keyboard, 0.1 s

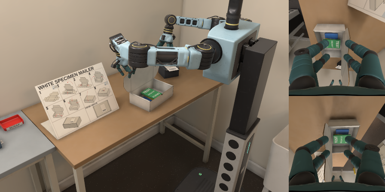R 131 745 1696, -17 95 -26, 78 -4 -63, 34, tips 19 -25 131, 19 25 131, -19 25 131, -19 -25 131. L -87 745 1429, 22 95 22, -77 3 63, 34, tips 19 25 131, 19 -25 131, -19 -25 131, -19 24 131. Base. Camera 991, 0 53 85, 100 -1 0

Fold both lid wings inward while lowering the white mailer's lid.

R> a8 f4 w3 x2 thumb 0 2 -1 index 0 -4 -1 middle 0 -4 -1 ring 0 4 -1 L> a5 f5 w8 j1 x2 thumb 0 -3 -1 index 0 3 -1 middle 0 4 -1 ring 0 -3 -1
